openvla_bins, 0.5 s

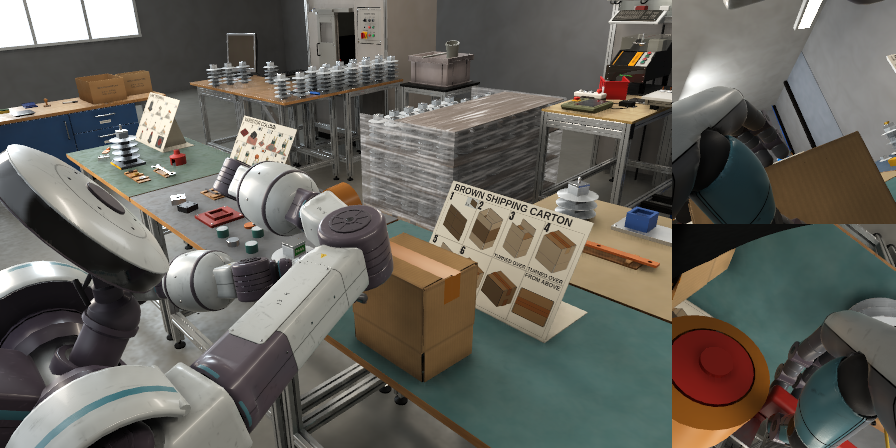R -37 -54 1383, 78 -29 55, 6 91 40, 16, tips 23 42 152, 34 80 155, 9 78 154. L 73 119 1155, 88 42 23, -47 86 20, 70, tips 21 -13 153, 29 -103 155, 6 -103 154. Base. Camera 796, -5 -91 -41

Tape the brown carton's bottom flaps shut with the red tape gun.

129 87 104 188 105 170 3 128 128 128 128 129 128 128 127 127 128 128 128 128 128 128 119 128 128 128 128 128 128 128 128 128 128 128 128
